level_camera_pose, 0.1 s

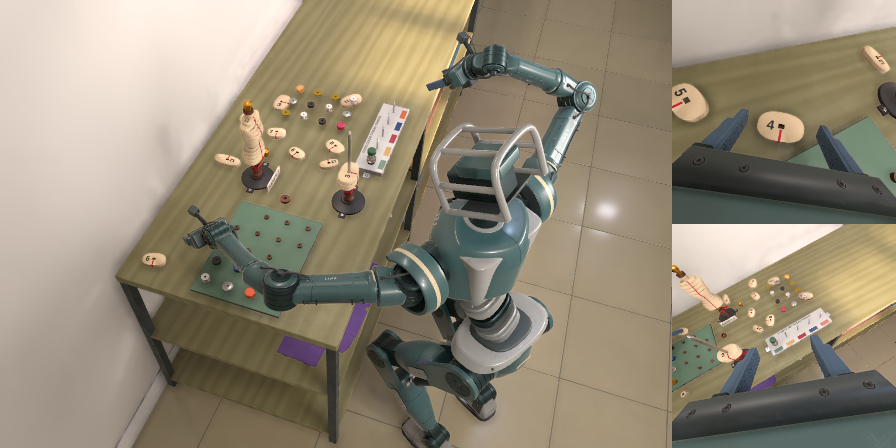R 295 1186 1480, -56 68 46, 64 0 77, 71. L -407 1527 1194, -42 69 59, 81 0 58, 95. Base. Camera 1585, 0 78 62, 100 0 0
R574796620444568546564500577071 L398882549458569559581500558095 B500500500

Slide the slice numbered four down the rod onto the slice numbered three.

L398884549
